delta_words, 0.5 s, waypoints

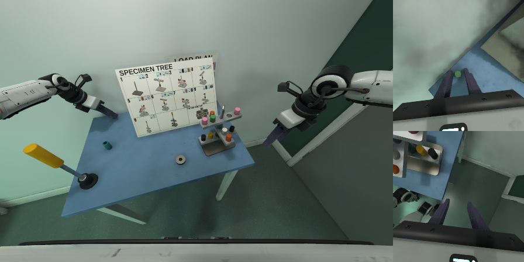R 301 416 303, -4 100 8, 90 0 44, 56. L -454 478 520, 15 91 40, 93 0 -36, 36. Base. Head 0 50. Camera 1308, 0 76 65, 100 0 0

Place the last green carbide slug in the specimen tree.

R up 1 L right 0 close 23 E499499
